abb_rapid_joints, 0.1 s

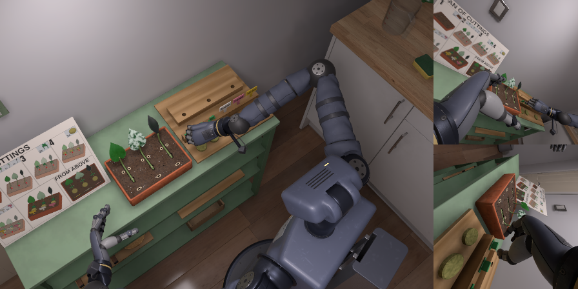R joints 109 42 -127 113 25 -30 27, 600 -125 99, 69 -19 -70, 26 97 0, 20, tips 15 22 124, 15 71 126, 6 44 74, -10 40 66, -21 39 59. L joints 28 26 29 102 87 -93 45, 516 303 254, 1 -98 -19, -100 -2 6, 96, tips 15 12 123, 21 -106 124, 4 -106 125, -13 -107 122, -28 -104 102. Torso joints 615. Base. Camera 56 451 1480, 29 -38 -88, -78 -63 2
T_ROB_R: MoveAbsJ [108.9,42.1,-127.0,113.3,25.4,-30.2,26.9], vmax, fine, tool0;
T_ROB_R: g_MoveTo 19.9;
T_ROB_R: Set_thumb [14.6,22.3,124.3];
T_ROB_R: Set_index [15.1,71.0,125.8];
T_ROB_R: Set_middle [6.4,43.5,74.3];
T_ROB_R: Set_ring [-10.0,40.1,65.9];
T_ROB_R: Set_little [-21.3,39.2,59.3];
T_ROB_L: MoveAbsJ [27.5,26.1,29.4,102.0,87.2,-92.9,44.6], vmax, fine, tool0;
T_ROB_L: g_MoveTo 96.0;
T_ROB_L: Set_thumb [15.0,12.0,123.1];
T_ROB_L: Set_index [21.1,-105.7,124.2];
T_ROB_L: Set_middle [4.0,-106.2,125.3];
T_ROB_L: Set_ring [-12.6,-106.9,121.5];
T_ROB_L: Set_little [-28.1,-104.4,102.2];
Set_torso [614.9];
Set_base [0.0,0.0,0.0];

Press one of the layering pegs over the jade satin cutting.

T_ROB_R: MoveAbsJ [108.9,42.2,-127.0,113.3,25.3,-30.3,27.0], vmax, fine, tool0;
T_ROB_R: g_MoveTo 20.1;
T_ROB_R: Set_thumb [14.7,22.2,124.3];
T_ROB_R: Set_index [15.0,71.1,125.8];
T_ROB_R: Set_middle [6.3,43.5,73.8];
T_ROB_R: Set_ring [-10.1,40.7,65.1];
T_ROB_R: Set_little [-21.4,39.7,58.9];
